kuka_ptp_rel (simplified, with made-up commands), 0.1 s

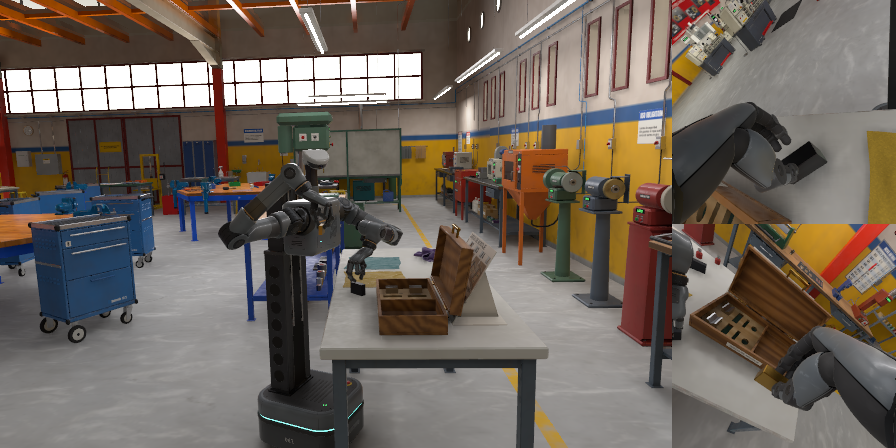R joints -40 76 86 129 114 -94 5, 330 -416 1156, 1 0 -100, 94 34 0, 8, tips 17 33 123, 24 58 125, 6 58 124, -14 43 56. L joints 52 34 -59 130 79 -74 -20, 318 -96 874, 1 2 -100, 43 90 2, 29, tips 17 -26 123, 26 -71 124, 6 -72 124, -13 -40 66. Torso joints 581. Base. Camera 1220 -2008 1429, -46 88 -15, 89 46 -3

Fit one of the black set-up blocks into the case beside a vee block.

R: GRIP(0.0)
L: PTP_REL {A1 -0.47, A2 0.02, A3 -0.64, A4 -0.25, A5 -0.67, A6 0.46, A7 -0.41}
L: GRIP(39.6)
L: SET_thumb({thumb_x -0.2, thumb_y 1.3, thumb_z 0.1})
